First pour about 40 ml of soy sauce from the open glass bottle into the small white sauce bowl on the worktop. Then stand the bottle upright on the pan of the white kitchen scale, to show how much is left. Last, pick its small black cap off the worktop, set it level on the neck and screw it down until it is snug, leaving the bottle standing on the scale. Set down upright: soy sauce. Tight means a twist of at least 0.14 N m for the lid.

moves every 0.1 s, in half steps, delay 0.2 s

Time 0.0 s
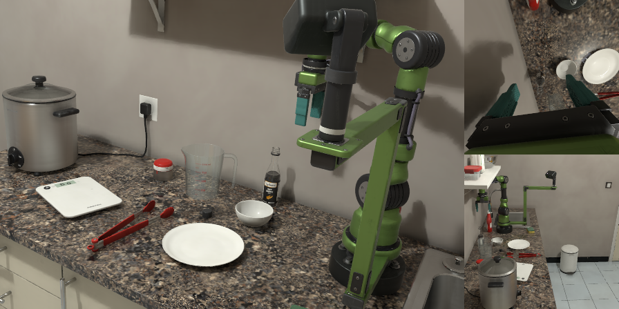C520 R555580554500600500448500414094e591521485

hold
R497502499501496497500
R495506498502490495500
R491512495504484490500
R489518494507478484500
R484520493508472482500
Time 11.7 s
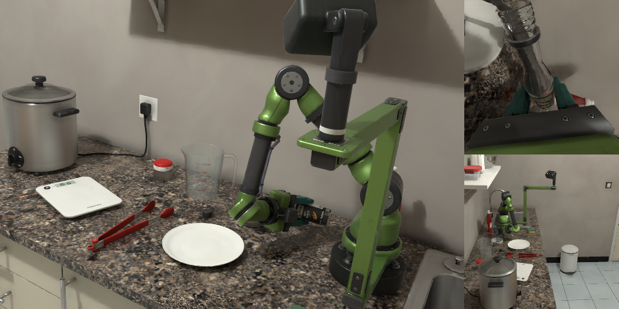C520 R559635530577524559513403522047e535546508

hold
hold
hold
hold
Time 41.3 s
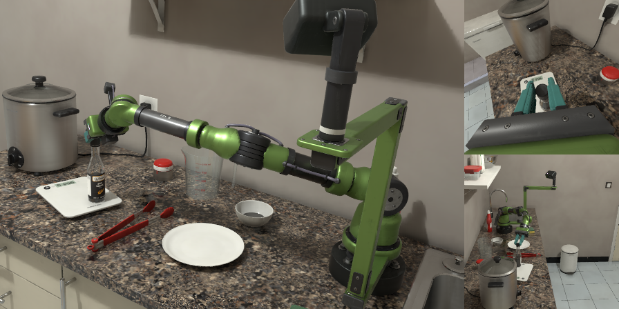C520 R413603552451555568581500559036e514580485

hold
hold
R500500500
hold
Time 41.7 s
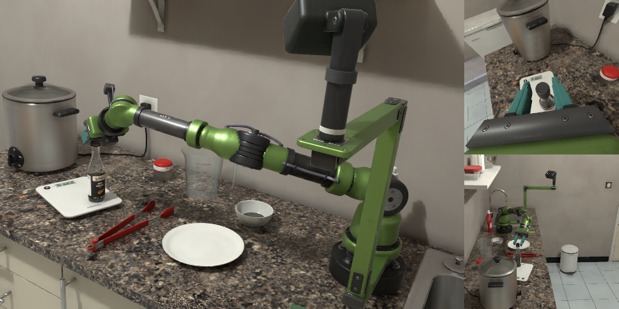C520 R413603552451555568581500559042e514580486

hold
R497496499500484500500
R497494499500470500500
R499496498501466502500
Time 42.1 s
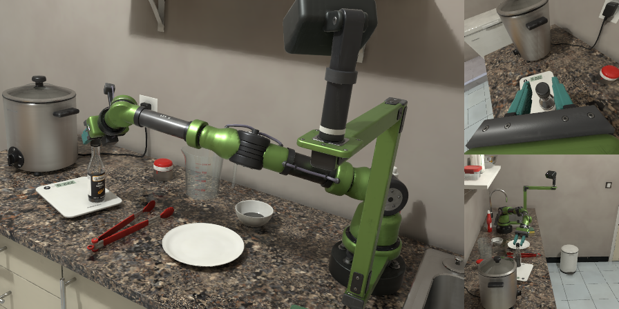C520 R413603552450555567580500560042e514578484

R498500496501466502500
R498500496500466500500
R499500498499466498500
R499500498502466499500
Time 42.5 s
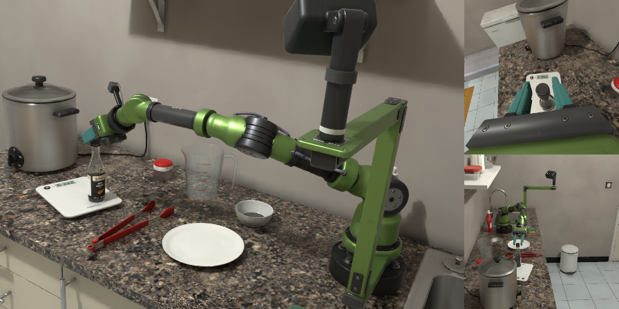C520 R412602551434554551562500579042e518567483

R498500496502466499500
R498500496500464500500e526462569
R498500496500464500500e526472574
R498498496500466500500
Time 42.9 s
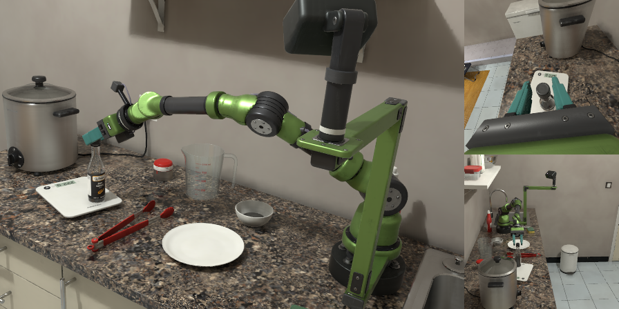C520 R412603551423555533540500592042e523557495

R498498496500466500500
R498500496500464500500
R498500496500464500500
R501500497500466500500
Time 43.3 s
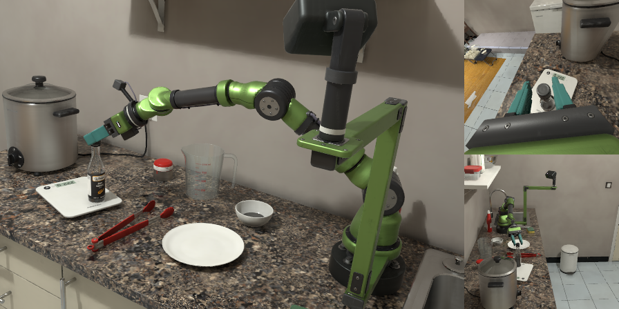C520 R412602550417554512514500599042e527556509

R501500497500466500493
R500500496500466500500
R501500497500468500500
R500502500500480500500
